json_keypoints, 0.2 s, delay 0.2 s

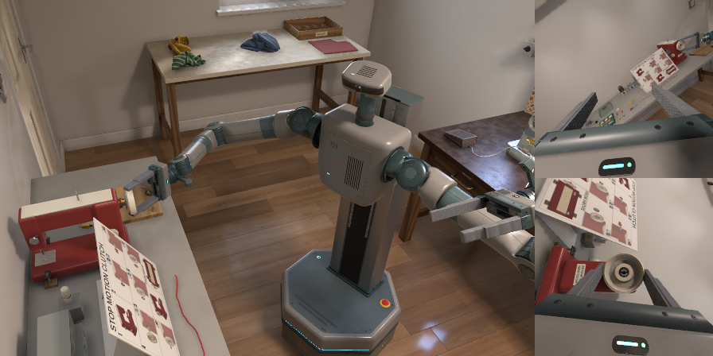R 773 -390 204, 97 25 5, -3 -8 100, 90. L 488 508 513, 81 -55 -22, -59 -70 -40, 128. Base. Camera 1283 722 1149, -58 -56 -59, -71 71 3
{"right": {"points": [657.3, -420.6, 198.0, 775.1, -385.9, 149.7, 771.4, -395.0, 259.2]}, "left": {"points": [391.0, 574.4, 539.4, 444.3, 456.4, 483.6, 531.3, 560.3, 543.3]}, "base": [0.0, 0.0, 0.000]}

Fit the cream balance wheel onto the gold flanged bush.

{"right": {"points": [665.6, -423.8, 198.4, 783.4, -389.6, 155.6, 779.7, -398.2, 255.1]}, "left": {"points": [391.1, 574.6, 539.2, 444.5, 456.6, 483.4, 531.3, 560.4, 543.2]}, "base": [-0.1, 0.0, -0.001]}
